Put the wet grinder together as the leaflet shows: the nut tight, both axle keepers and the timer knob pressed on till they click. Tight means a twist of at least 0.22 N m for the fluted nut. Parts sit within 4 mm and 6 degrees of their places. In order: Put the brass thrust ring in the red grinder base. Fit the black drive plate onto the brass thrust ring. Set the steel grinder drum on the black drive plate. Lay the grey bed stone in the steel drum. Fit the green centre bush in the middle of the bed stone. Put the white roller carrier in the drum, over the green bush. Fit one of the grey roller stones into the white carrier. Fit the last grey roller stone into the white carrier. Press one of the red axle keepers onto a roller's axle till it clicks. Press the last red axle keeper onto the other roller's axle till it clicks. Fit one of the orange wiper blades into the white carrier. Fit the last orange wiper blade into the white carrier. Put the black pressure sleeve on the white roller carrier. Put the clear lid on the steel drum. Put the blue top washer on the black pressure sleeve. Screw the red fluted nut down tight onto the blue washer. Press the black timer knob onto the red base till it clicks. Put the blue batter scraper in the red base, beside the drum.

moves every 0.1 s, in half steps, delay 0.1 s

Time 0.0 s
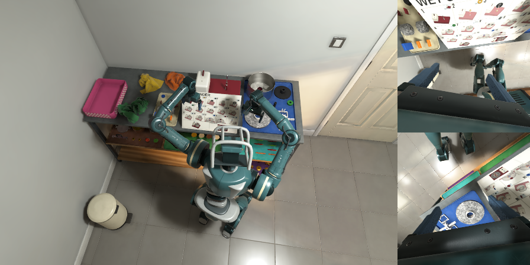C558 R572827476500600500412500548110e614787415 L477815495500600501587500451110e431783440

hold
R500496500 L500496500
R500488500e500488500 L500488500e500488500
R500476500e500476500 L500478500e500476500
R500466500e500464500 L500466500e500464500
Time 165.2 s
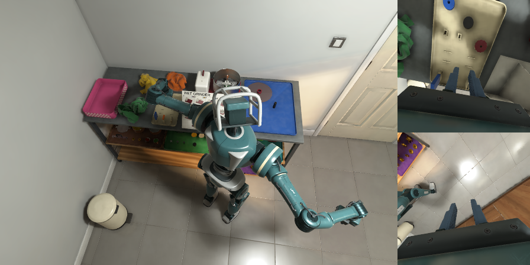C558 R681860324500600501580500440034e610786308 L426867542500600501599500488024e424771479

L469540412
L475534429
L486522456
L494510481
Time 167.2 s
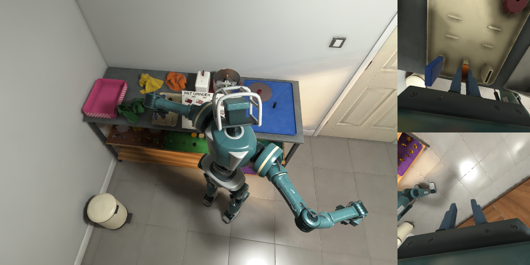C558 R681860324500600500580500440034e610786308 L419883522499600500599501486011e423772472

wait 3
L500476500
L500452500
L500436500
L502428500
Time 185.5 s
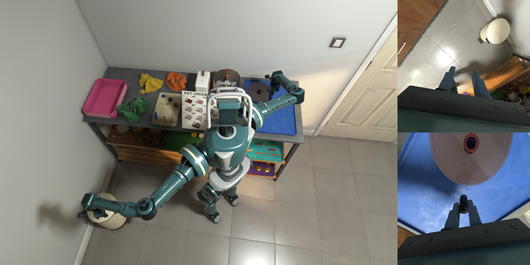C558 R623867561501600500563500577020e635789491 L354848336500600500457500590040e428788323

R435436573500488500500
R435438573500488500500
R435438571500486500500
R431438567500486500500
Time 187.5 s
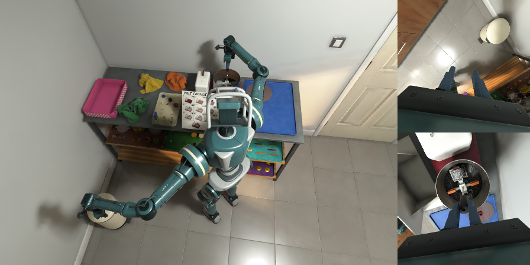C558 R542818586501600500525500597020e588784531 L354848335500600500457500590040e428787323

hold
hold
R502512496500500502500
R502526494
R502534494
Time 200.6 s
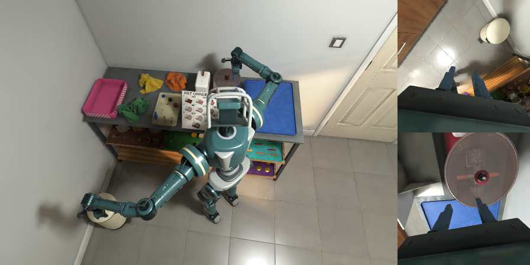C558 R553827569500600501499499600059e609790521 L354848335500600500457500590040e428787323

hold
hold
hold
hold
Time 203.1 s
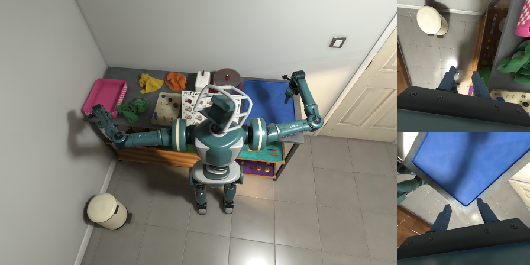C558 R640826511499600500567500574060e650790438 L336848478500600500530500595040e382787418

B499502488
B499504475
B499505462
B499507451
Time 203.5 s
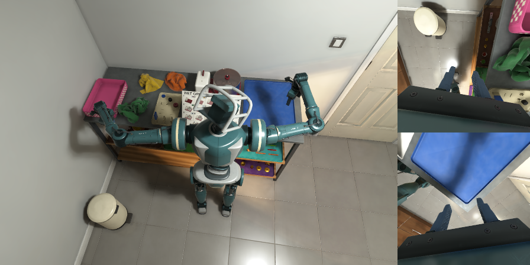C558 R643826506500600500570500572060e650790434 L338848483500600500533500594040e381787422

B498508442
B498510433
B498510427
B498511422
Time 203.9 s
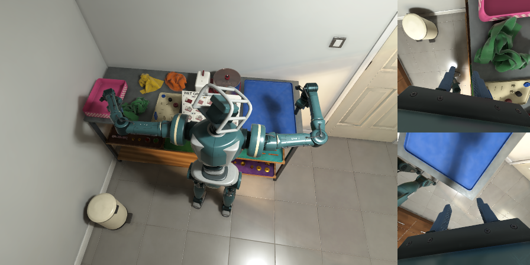C558 R653826484500600500580500560060e648790411 L348848511500600500548500588040e382787443

B498511419
B498512419
B498511420
B498511422
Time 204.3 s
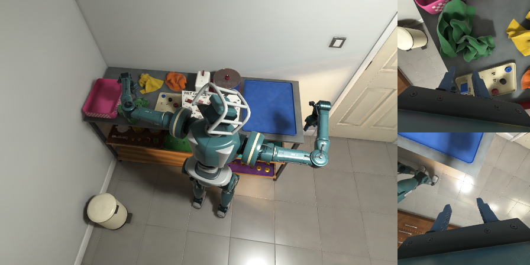C558 R661826450500600500592500540060e640790381 L371848546500600500566500575040e388787473

B498510427
B498509435
B498508443
B499507453
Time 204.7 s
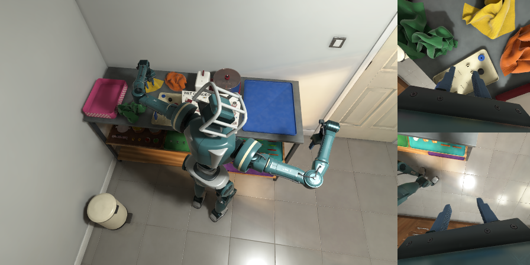C558 R662826418500600500598500520060e626790354 L398848573500600500581500559040e399787498

B499506463
B499504475
B500501488
hold
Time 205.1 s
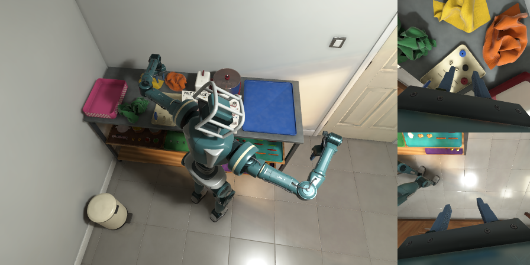C558 R659826401500600500600500508060e616790341 L415848586500600500587500549040e408787511

hold
hold
hold
hold
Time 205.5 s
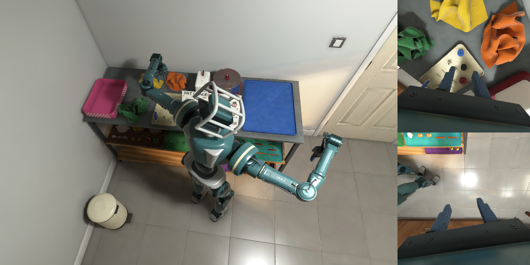C558 R659826401500600500600500508060e616790342 L416848585500600500587500549040e408787511

hold
E503500
E517500
E542499
E574499
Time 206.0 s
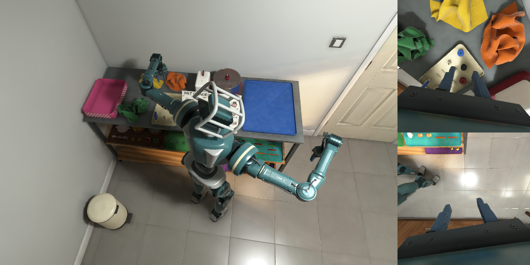C558 R659826401500600500600500508060e616790342 L416848585500600500587500549040e408787511

E605498
E632497
E652496
E663496
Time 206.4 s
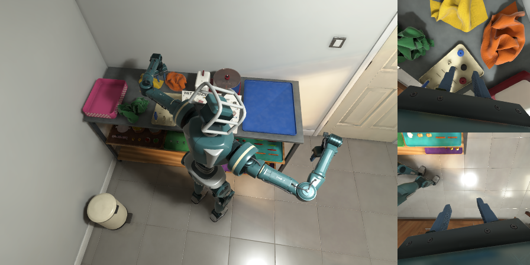C558 R659826401500600500600500508060e616790342 L416848585500600500587500549040e408787511

E666496
E660497
E645497
E622497
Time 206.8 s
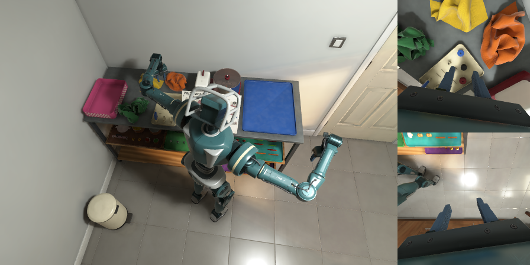C558 R659826401500600500600500508060e616790342 L416848585500600500587500549040e408787511

E593498
E560499
hold
hold
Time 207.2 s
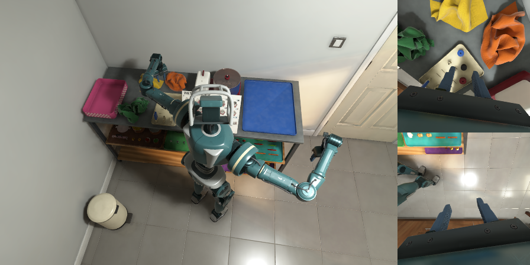C558 R659826401500600500600500508060e616790342 L416848585500600500587500549040e408787511

hold
hold
hold
hold
L498520498
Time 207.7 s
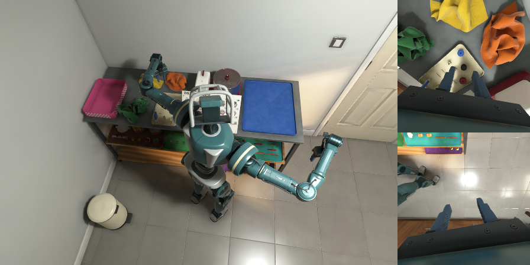C558 R659826401500600500600500508060e616790342 L416848585500600500587500549040e408787511

L496544496
L492572496500498500500
L490588495
L490598493
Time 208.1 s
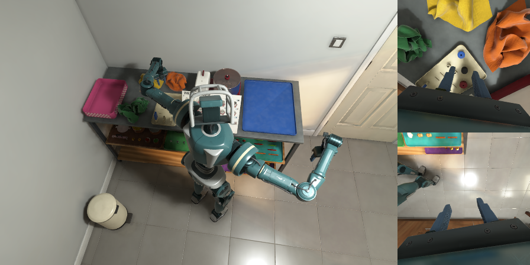C558 R659826400500600500600500508060e616790342 L414861585500600500587500550040e409788512

L490600491500498500500
L490598491
L490594493
L492576496
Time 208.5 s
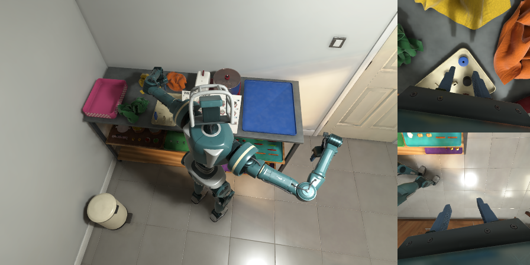C558 R659826400500600500600500508060e616790342 L413879583500600500586500551040e412790515

L494554498
L496530498
hold
L500500498500498500500
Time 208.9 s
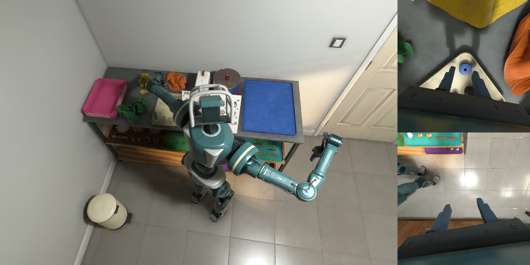C558 R659826401500600500600500508060e616790342 L412889583500600500586500551040e416793520

hold
hold
L504508502500502500500
L508516502
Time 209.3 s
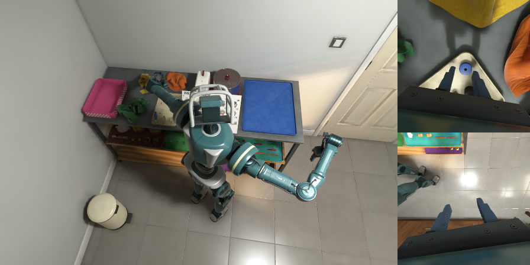C558 R659826400500600500600500508060e616790342 L412889583500600500586500551040e416793520

L506522502
L502520502
L500514500
hold
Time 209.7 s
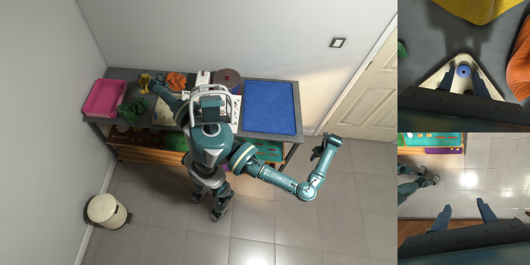C558 R659826401500600500600500508060e616790342 L413893583500600500586500551040e418795522

hold
L500498500500500500460
hold
hold
hold
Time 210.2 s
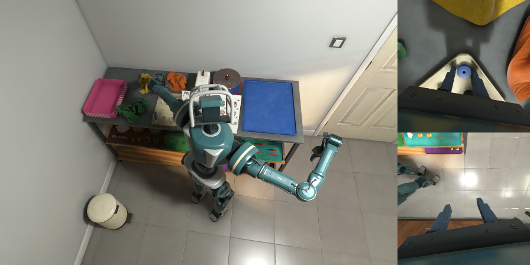C558 R659826401500600500600500508060e616790342 L413893583500600500586500551033e418795522

hold
hold
L504478500
L512456499
L536438492500498500500
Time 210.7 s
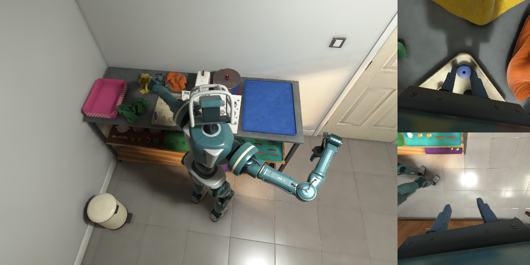C558 R659826401500600500600500508060e616790342 L413892583500600500586500551032e418794521

L563432487500496500500
L579426486500494500500
L581424486500494500500
L583422486500494500500
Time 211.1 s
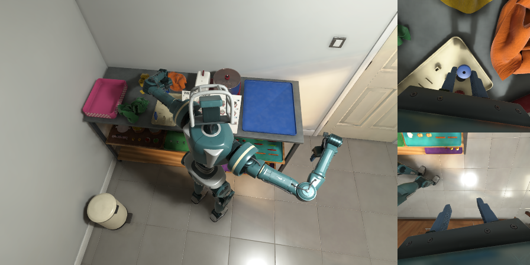C558 R659826400500600500600500508060e616790342 L424878581500600500585500553032e411789515

L583424486498494498500e490502491
L585426486498494498500
L587428489500494500500
L591432489500494500500
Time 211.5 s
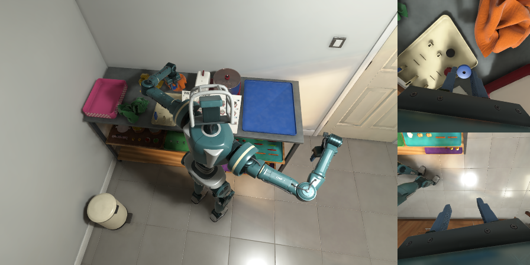C558 R659826400500600500600500508060e616790342 L441861578500600501583500556032e409789512

L594436493498494500500
L598444497498494500500
L602452501500494500500
L608458504500494498500
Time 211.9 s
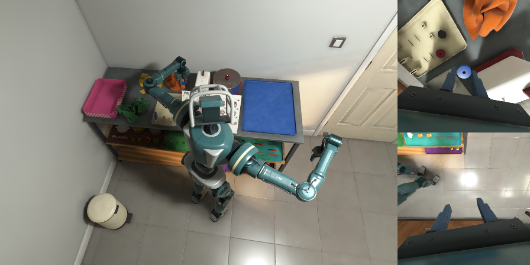C558 R659826400500600500600500508060e616790342 L460848576500600500580500560032e413790518

L610466506500494500500
L610472510500494500500
L612474512500496500500
L610476512500496500500e582498548
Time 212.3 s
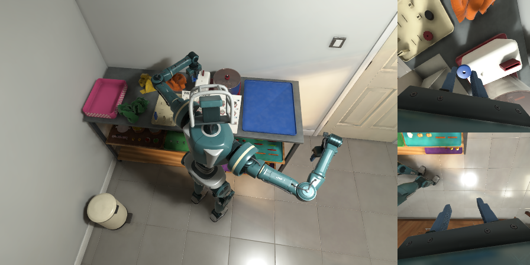C558 R659826400500600500600500508060e616790342 L483840577500600500577500564032e426792528

L612474510500494500500e588492543
L614474510500494500500
L614476510500494500500
L612474512502494498500
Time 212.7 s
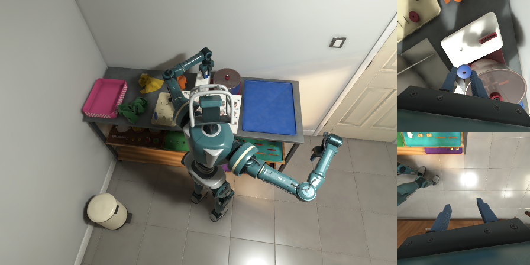C558 R659826400500600500600500508060e616790342 L509834580499600499574501567032e450791539

L610474512502494498500
L610474512502494500500
L608476512
L588480509502496500500
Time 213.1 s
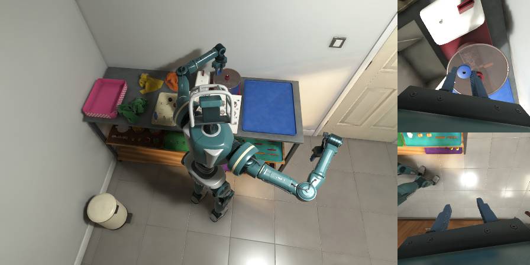C558 R659826400500600500600500508060e616790342 L529829582500600500572500570032e467789541

L564484505
L532492504
L510498503
hold
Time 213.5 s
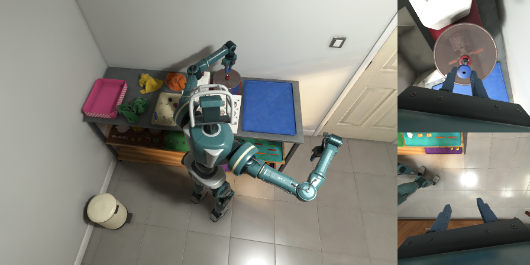C558 R659826400500600500600500508060e616790342 L543826583500600500570500571032e483787540

hold
L500522502498498498500
L500542506e492510500
L500546506e494514500
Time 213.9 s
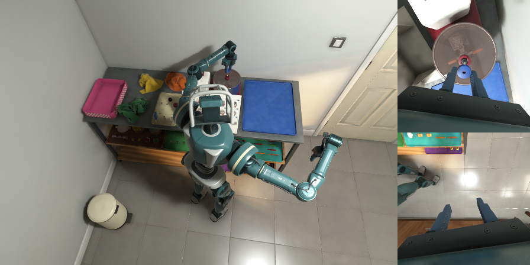C558 R659826400500600500600500508060e616790342 L543827583500600500570500571032e483787540

L500536502500500498500
L500534498
L498532500
L500530500
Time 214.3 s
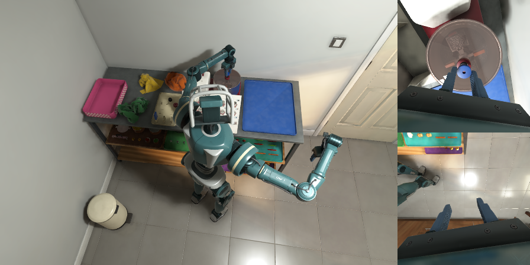C558 R659826400500600500600500508060e616790342 L543836584501600499570499572032e482790540

L500528500
L500516500
L500506500
hold
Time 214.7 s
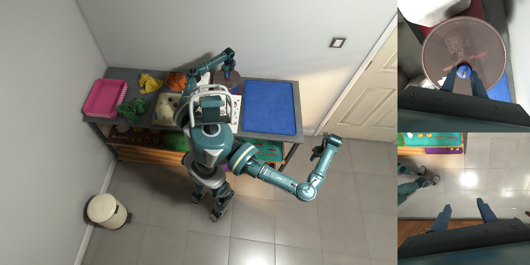C558 R659826401500600500600500508060e616790342 L543841584501600499570499572032e481793540

hold
L500502500500500500510
L500502500500500500505
hold
hold
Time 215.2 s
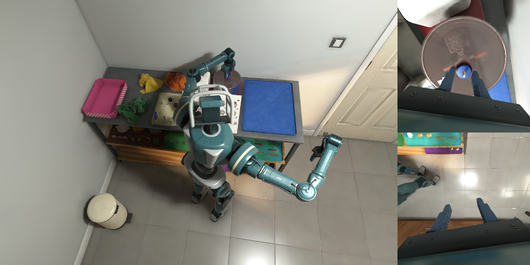C558 R659826401500600500600500508060e616790342 L543841584502600500570499572042e481793540

L498488500
L494466500
L472452497500496500500
L434454493500488500500
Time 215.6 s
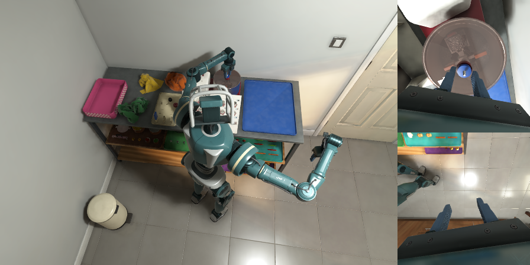C558 R659826401500600500600500508060e616790342 L542837584502600500570499572037e479791541

L402466491500482500515
L392472490500482500500e396492499
L392478488498482502500e396490489
L390486488498480502500
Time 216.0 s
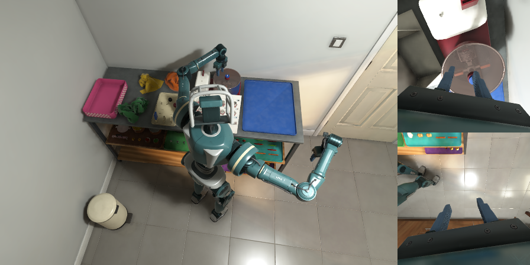C558 R659826401500600500600500508060e616790342 L523830582502600500561499579051e458789540

L389500486498480500500
L388514488500480500500
L392526488500480502500
L398540489498482502500
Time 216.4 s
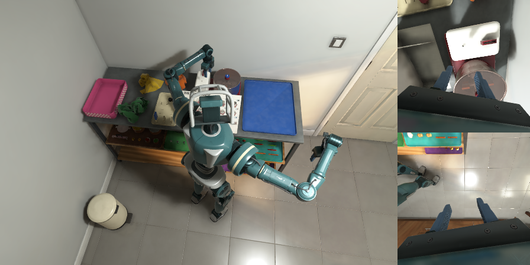C558 R659826401500600500600500508060e616790342 L499831580501600501549499587052e437791534

L402550489498482500500
L402556489500482500500
L402558489500482500500
L404560489500482502500
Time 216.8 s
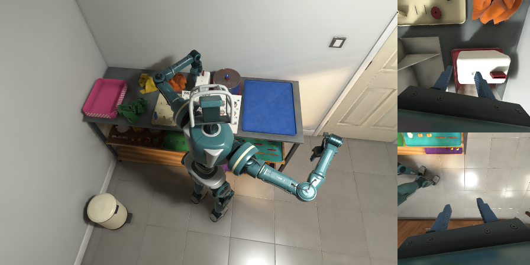C558 R659826401500600500600500508060e616790342 L482840578501600500538499592052e425791528

L404560489500482502500
L406560489500482500500
L407564485500480500500
L415568478500480500500
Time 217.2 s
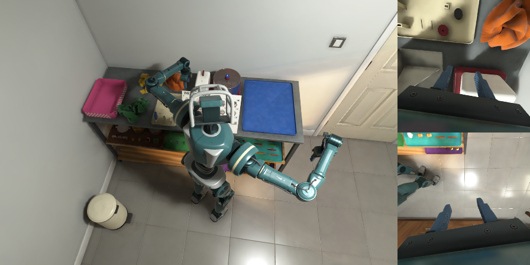C558 R659826401500600500600500508060e616790342 L462853575501600500526500597052e414789518

L428574468500480500500
L440580459500482500500e474496469
L451586449500482500500
L463586444500482500500
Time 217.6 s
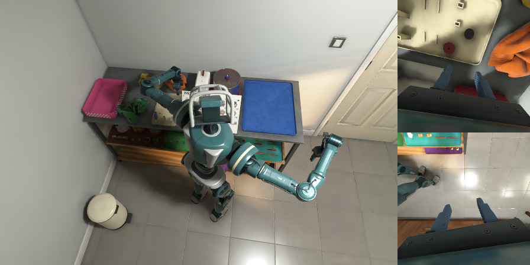C558 R659826401500600500600500508060e616790342 L446868569500600500512500599052e407787510

L473578447500484502500
L480562459500486500500
L487538473500492500500
L495516488
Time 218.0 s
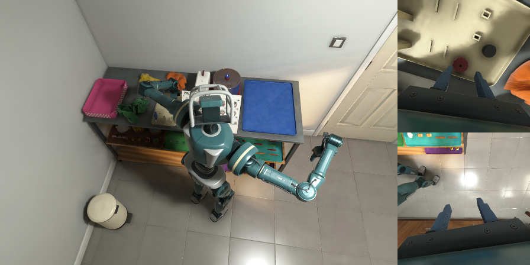C558 R659826401500600500600500508060e616790342 L440885558500600500499500600052e406786508

hold
hold
hold
L500502502500506500500
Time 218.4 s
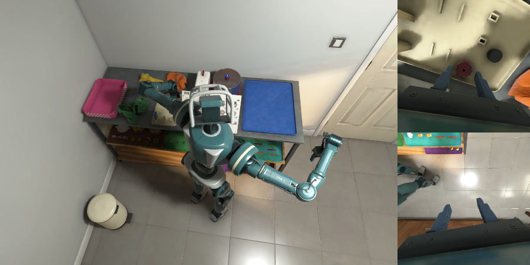C558 R659826400500600500600500508060e616790342 L439886557500600500499500600052e406786508

L500504502500514500500
L498508500500522500500
L498512500500522500500
L500524500500514500500
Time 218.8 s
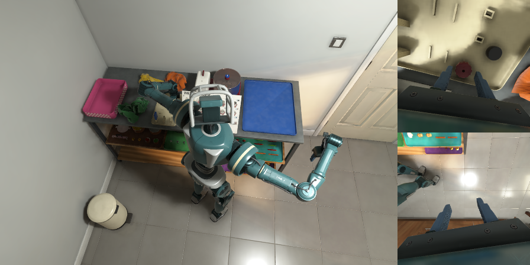C558 R659826401500600500600500508060e616790342 L439887558500600500510500600052e406786508

L500532500500506500500
L500524500
hold
hold
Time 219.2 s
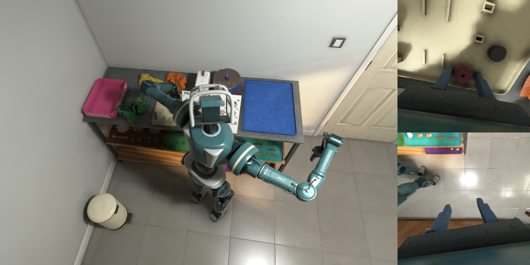C558 R659826401500600500600500508060e616790342 L439892558500600500514500599052e408787511

L500500500500500500460
L500500500500500500460
L500500500500500500460
L500500500500500500462
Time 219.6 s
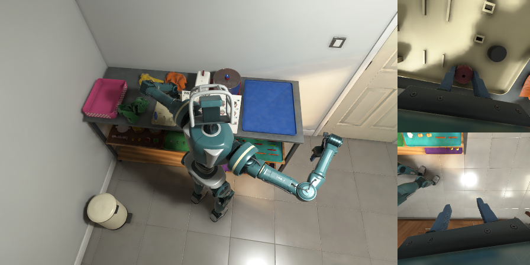C558 R659826401500600500600500508060e616790342 L439892558500600500514500599038e408787511

hold
hold
L502478502
L506454506
L513430525
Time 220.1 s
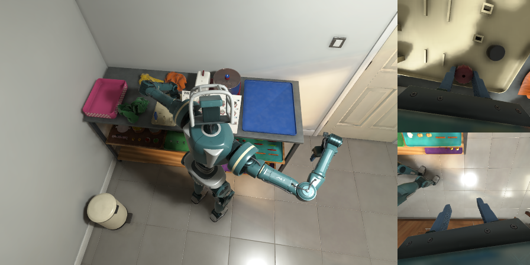C558 R659826401500600500600500508060e616790342 L440888558500600500514500599038e406786509

L522420543498502500500
L529412556
L535410556500504500500
L547412551
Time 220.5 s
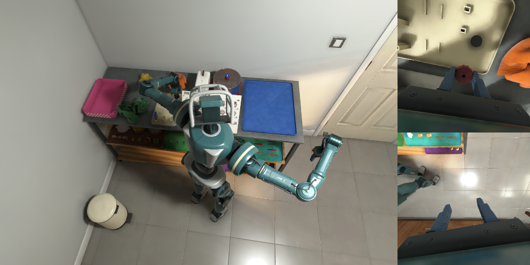C558 R659826401500600500600500508060e616790342 L445870568500600500516500599038e407786510

L562418543
L576428532500502500500
L589434525500504500500
L593440517
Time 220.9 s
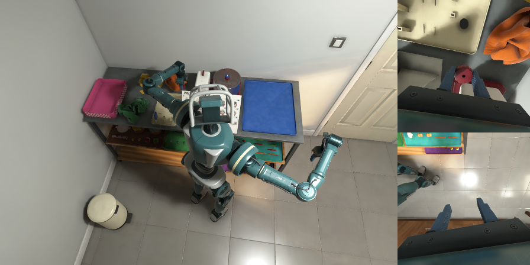C558 R659826401500600500600500508060e616790342 L460854575500600500518500598038e413789517

L597442515500502500500
L600446511500502500500
L602446511
L600446511500502500500e569500550
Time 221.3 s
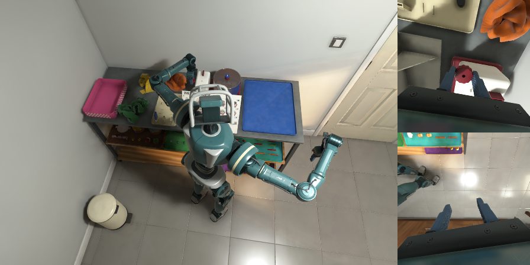C558 R659826401500600500600500508060e616790342 L478844577500600500519500598038e421791525

L600446511500504500500e574494546
L600444511e578492542
L600446511e588492539
L599444513500502500500e591484531
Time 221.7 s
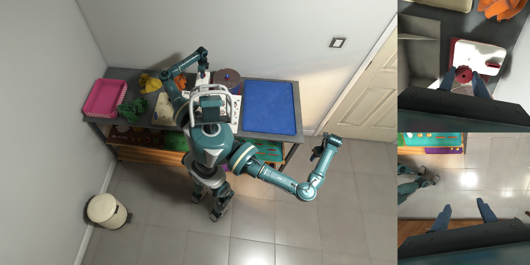C558 R659826400500600500600500508060e616790342 L498832580500600500521500598038e437791534

L599446513
L600454511502504500500
L606464512
L610486512
